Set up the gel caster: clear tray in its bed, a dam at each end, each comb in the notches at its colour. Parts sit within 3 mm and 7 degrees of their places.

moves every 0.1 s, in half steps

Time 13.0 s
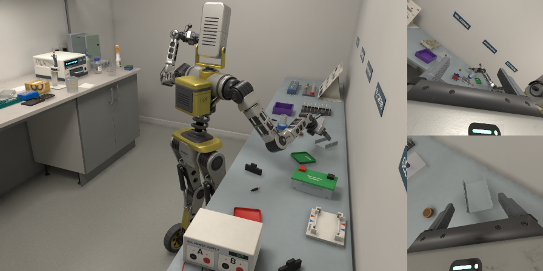C524 R679692684566564540552500414101e595670611 L512577789597507476481457412110e448639774

hold
hold
R520518511500498500500
R541536523500496500500
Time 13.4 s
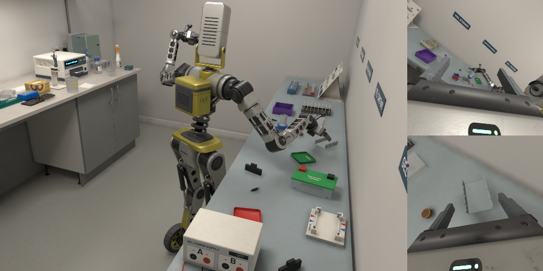C524 R681694685566564540552500414101e595670612 L511577789597507476481457412110e448639774

R545542525500496500500
R541538523
R533532519500498500500
R524524515
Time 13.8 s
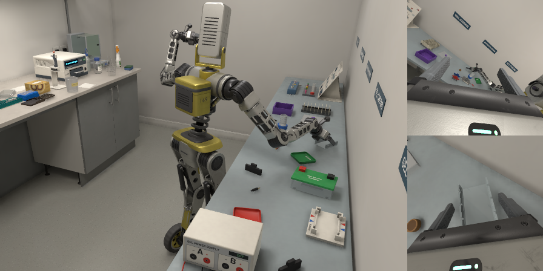C524 R690702690565564541554500416101e599668621 L511577789597507476481457412110e448639774

R514512508
R504504502
hold
R500500500500500500468
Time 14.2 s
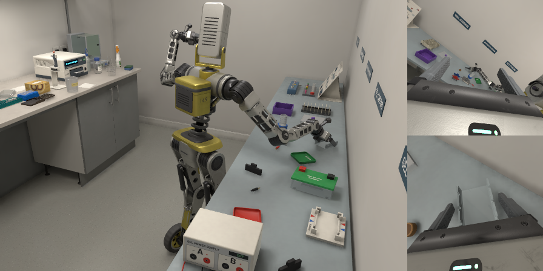C524 R691704691565564541554500416101e600668623 L511577789597507476481457412110e448639774

R500500500
hold
hold
hold
hold
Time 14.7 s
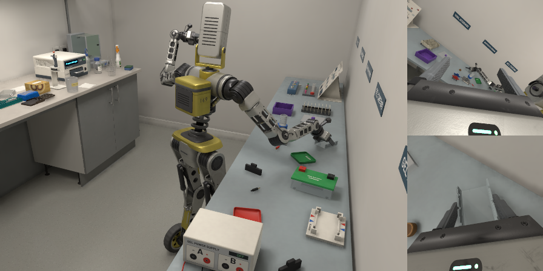C524 R691704692565564541554500416076e600668623 L511577789597507476481457412110e448639774

R500468498
R500434498
R498410498
R494400500
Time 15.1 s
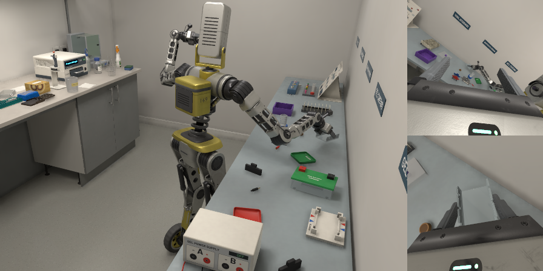C524 R691689691565564541554500416076e602666621 L512577789597507476481457412110e448639774

R492394498
R490394496
R488394494
R488396494e524474505
